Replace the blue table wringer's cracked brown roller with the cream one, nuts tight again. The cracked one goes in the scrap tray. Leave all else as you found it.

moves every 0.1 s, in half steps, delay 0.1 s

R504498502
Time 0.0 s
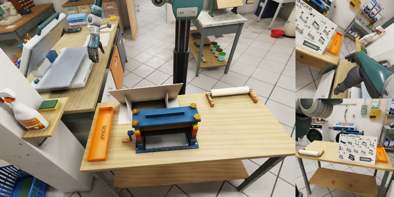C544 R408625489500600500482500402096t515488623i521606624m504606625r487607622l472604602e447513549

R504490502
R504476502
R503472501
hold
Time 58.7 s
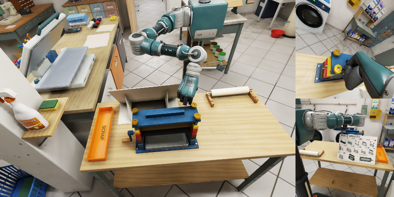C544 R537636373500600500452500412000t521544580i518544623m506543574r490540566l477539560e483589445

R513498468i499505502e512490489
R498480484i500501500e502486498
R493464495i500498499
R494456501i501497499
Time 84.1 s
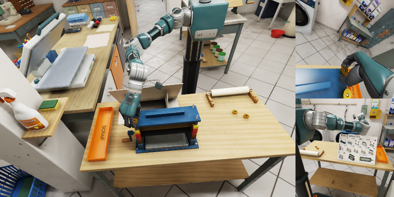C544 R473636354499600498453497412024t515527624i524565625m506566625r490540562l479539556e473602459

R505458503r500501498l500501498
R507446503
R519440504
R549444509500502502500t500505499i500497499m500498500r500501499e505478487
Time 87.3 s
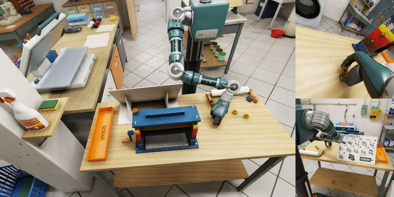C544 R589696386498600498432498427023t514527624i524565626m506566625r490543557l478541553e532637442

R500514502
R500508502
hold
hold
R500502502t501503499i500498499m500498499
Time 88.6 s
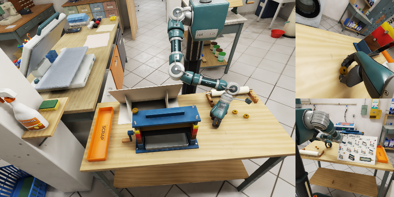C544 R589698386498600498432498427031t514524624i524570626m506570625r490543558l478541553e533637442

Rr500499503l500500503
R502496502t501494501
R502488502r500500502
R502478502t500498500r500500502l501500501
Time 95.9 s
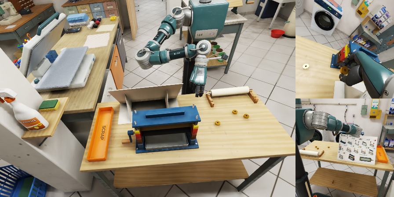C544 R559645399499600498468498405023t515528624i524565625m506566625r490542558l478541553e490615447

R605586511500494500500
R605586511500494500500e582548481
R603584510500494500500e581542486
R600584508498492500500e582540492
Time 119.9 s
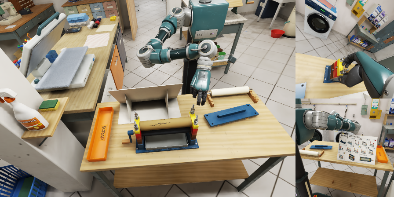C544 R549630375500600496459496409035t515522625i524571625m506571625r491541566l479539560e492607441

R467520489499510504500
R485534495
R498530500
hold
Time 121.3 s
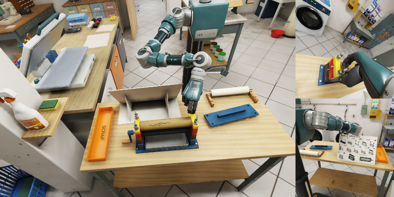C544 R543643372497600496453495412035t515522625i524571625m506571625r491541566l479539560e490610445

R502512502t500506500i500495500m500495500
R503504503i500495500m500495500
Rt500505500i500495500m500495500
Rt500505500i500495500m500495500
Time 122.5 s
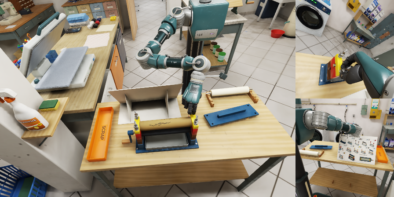C544 R543647373497600496453495412011t515534624i524559625m506560625r490540565l479539558e489612446

R502498502t501514496i498493498m500492497r500500497
R502492502t500511497i498494498m500494498l501501498
R502476502r500500497l500500498
R502458502m500494497l500500498
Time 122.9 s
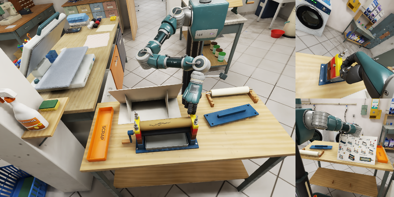C544 R543647372497600496453495412010t516535624i524559625m506560625r490540561l479539555e490612446

R502440502r500501497l500500498
R503432503e497468488
R502428502e499462486
R504432499i499495498r500501498l500501499
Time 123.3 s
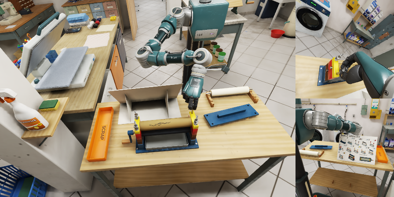C544 R543636372498600495453495412010t515534624i523559625m506560625r490541558l479540553e490608444

R520448489500502500500
R540470477500506500500
R568492456500510500500m500494498r500501499l500501499
R588512443500512500500
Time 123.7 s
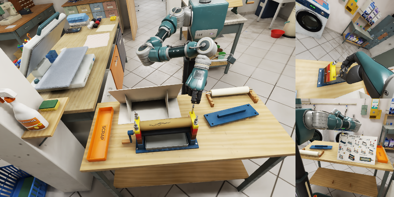C544 R546626370498600496452495413010t515534624i523559625m506560625r490542557l478540552e494603439

R590542443498514500500
R575574452498516502500t500513495i499494498m500493497l500501500
R561602462498516500500t501515495i499493498m500492497e578536482
R552616466498516500500t501517494i499492497m500491496e574542491
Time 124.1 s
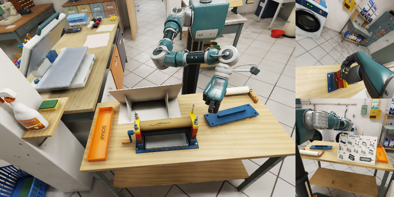C544 R563634359497600496443495418010t515535624i524559625m506560625r490542556l478542551e513605430

R546622469498516500500e573544498
R541626474498514500500i498492497e574546502
R536628479498512500500e571544506
R527630486498508498500e566544510
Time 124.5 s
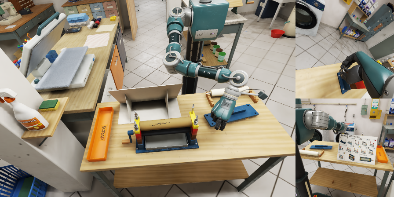C544 R572657352496600497435495424009t515535624i524559625m506560625r490543556l478542551e528613429

R518628490
R511622495
R506602501500500500500
R502578502e539516510
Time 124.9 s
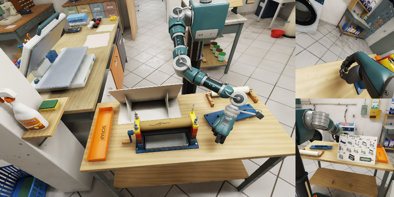C544 R576683349497600496432495427009t515535624i524559625m506560625r490543556l478542551e540622431

R498550502e525502502
R498528502e516498500
R500516502e515500501
R501514504t500511496i499495498m500494497r499501500
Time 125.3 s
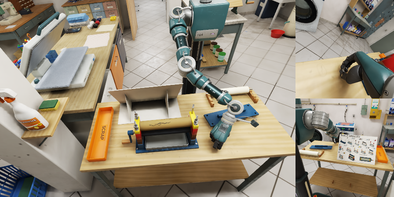C544 R576695349496600497432495427009t515535624i524559625m506560625r490543556l478542551e545624432

R500510502
hold
Rt500512496
Rt501514495i499494498m500492497
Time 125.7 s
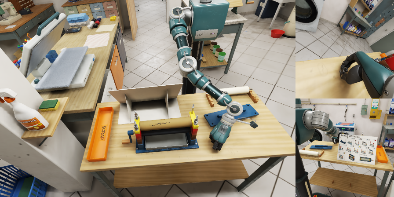C544 R577697349497600496432495427010t515534624i524559625m506560625r489543556l478542551e547624433

R501500504t501516495i499493498
Rt501517495m499491497
Rm499491496
R500502502t501516494i498492497
R500504502
hold
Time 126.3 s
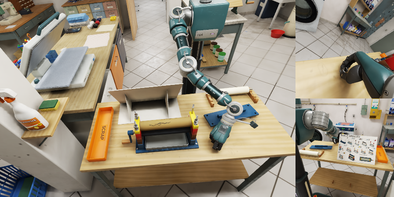C544 R577697349497600496432495427009t515535624i524559625m506560625r489543556l478542551e547624433

R501504504
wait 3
R499502504t501512496i499494498m500493497
Rt500504499i500498499m500498499
Rt500499500i500501500m500501500
R501502504t500499500i500501500m500501500
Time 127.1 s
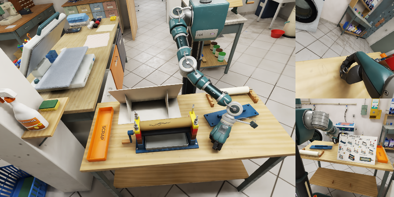C544 R576697349497600496432495427010t515534624i524559625m506560625r489543556l478542551e547624433

Rt500499500i500502500m500502500
Rt500498500i500502500m500502500
Rt500494500i500506500m500506500r500499501l500499501
Rt500493500i499507500m500506500r500500503l501498504
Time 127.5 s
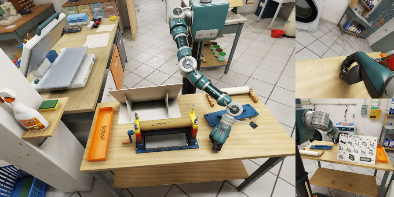C544 R577697349497600497432495427015t515532624i524561625m506562625r489543556l478542551e547624433

Rr500499504l501499503
Rr501497505l501499505
R500496502r501497504l500500503
R500484502r500498504l500500503
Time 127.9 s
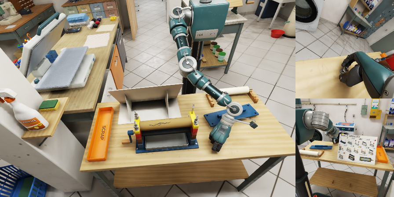C544 R576697349497600497432495427027t515526624i523568625m506568625r490541561l478540555e547624433

R500472502
R500462502r500500502
R501458504t500496500i500503500m501504500l500499501
R503442503r500501501
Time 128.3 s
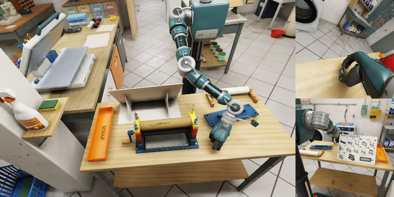C544 R576693349497600496432495427028t515526624i523568625m506568625r490539565l478540558e544623432

R501424504r500501501l501499501
R495400503e463460482
R487386505e455452482
R477378507500496500500e447450483
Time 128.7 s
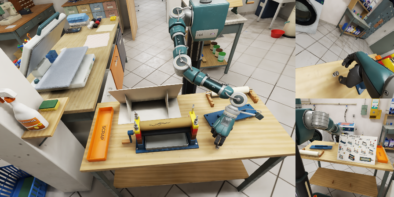C544 R576678349497600496432495427035t515522624i523571625m507572625r490540566l479539559e537618430

R467380509500492500500e440454489
R456382512500488500500e429452496
R448384514500484502500
R438386516502482502500
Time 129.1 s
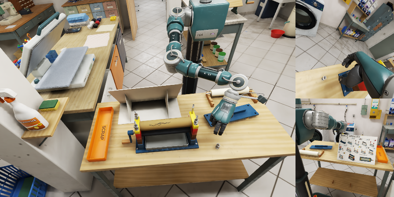C544 R570654350497600495436495424035t515522624i523571625m507572625r490540566l479539559e524609428

R432390517502482500500
R426398517500482500500
R422416518500482500500e420460526
R428466518500484500500
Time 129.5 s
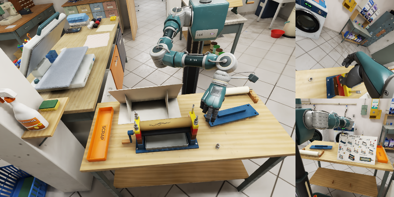C544 R556632353497600495446495416035t515522624i523571625m507572625r490540566l479539559e508600430

R442514515502490500500
R469546509502494502500
R493546504
R503532503
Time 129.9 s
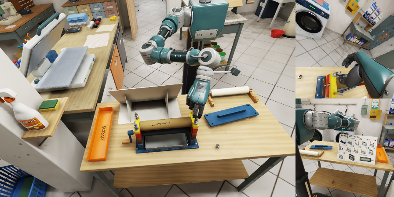C544 R543631356498600496453495412035t515522624i523571625m507572625r490540566l479539559e496599436

hold
hold
hold
R502498502
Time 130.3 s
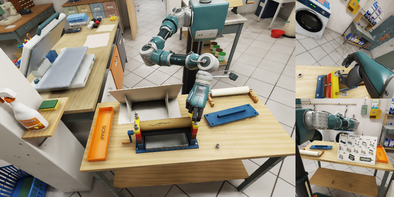C544 R543635356497600496453495412035t515522624i523571625m507572625r490540566l479539559e496601437

hold
hold
R504496501
hold
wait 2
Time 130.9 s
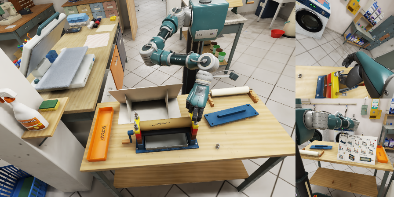C544 R544635356497600496453495412035t515522624i523571625m507572625r490540566l479539559e496601437

R500518502
R501536504
R501550504
R502546502
R502538502
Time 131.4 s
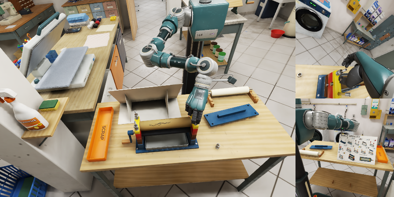C544 R543641356497600496453495412035t515522624i523571625m507572625r490540566l479539559e496604438

R503526503t500502500i500499500m500498500
R503512503t500505500i500497500m500496500
Rm500496500
Rt500504500i500497500m500496500
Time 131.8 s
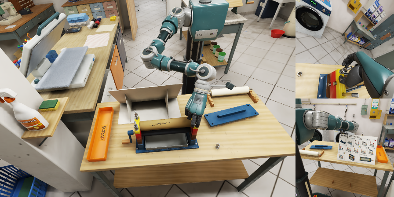C544 R543647356497600496453495412033t515523624i523571625m507571625r490540566l479539559e497607438

Rt500503500i500497500m500496500
Rt500503500m500496500
Rt500503500i500497500m500496500
Rt500503500i500497500m500496500
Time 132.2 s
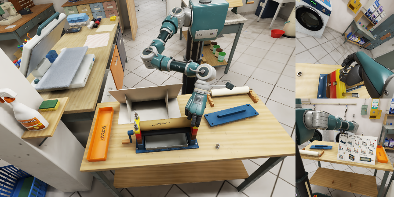C544 R543647356497600496453495412022t515528624i523566625m507565625r490540566l479539559e497607438

Rt500503500i500497500m500496500
Rt500503500i500497500m500496500
Rt500503500i500497500m500495500
Rt500499500i500497500m499500500
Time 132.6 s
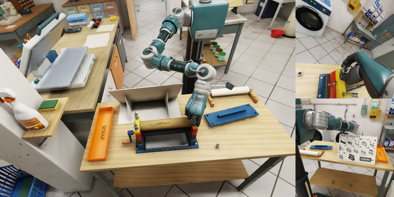C544 R543647356497600496453495412015t515531624i523563625m507561625r490540566l479539559e497607438

Ri500497501
Ri500497501
Rt500501500m500499500
Rt500508498i500498498m500496498r500500499
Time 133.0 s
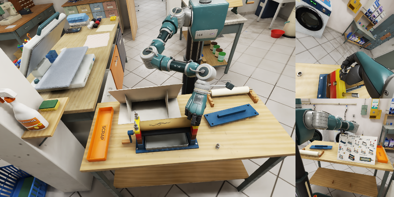C544 R543647356497600496453495412015t515530624i523559626m506561625r490540566l479539559e497607438

Rt501513496i499496497m500494497r500500497l500500497
Rt501511497i499496498m500495498
Rt501511497i499495498m500494498r500500497l501500497
Rr500500497l501501498
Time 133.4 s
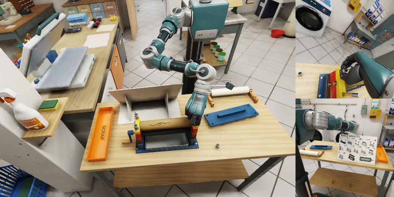C544 R543647356497600496453495412011t515533624i523558625m506559625r490540564l479539558e497607438

R500494502r500500497l501501498
R500476502r500500497l500500498e497484497
R502458502r500500497l500500498e497476495
R503440503e500472492
